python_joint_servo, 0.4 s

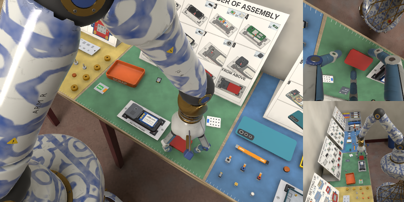R joints 16 33 -5 119 6 28 -120, 432 -139 21, 0 0 -100, -8 100 0, 73, tips 0 -41 146, 41 25 147, -38 22 147. Torso joints 538. Base. Camera 141 -272 647, 44 39 -81, 65 -76 -1
arm.servo_j([0.288, 0.568, -0.084, 2.084, 0.099, 0.492, -2.099])
arm.gripper.move(0.073)
arm.move_thumb(0.000, -0.041, 0.146)
arm.move_index(0.041, 0.025, 0.147)
arm.move_middle(-0.038, 0.022, 0.147)
torso.move(0.538)
base.move(0.000, 0.000, 0.000)

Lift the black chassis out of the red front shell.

arm.servo_j([0.147, 0.505, -0.184, 2.117, 0.181, 0.534, -1.734])
arm.gripper.move(0.063)
arm.move_thumb(0.000, -0.039, 0.147)
arm.move_index(0.035, 0.020, 0.147)
arm.move_middle(-0.034, 0.020, 0.147)
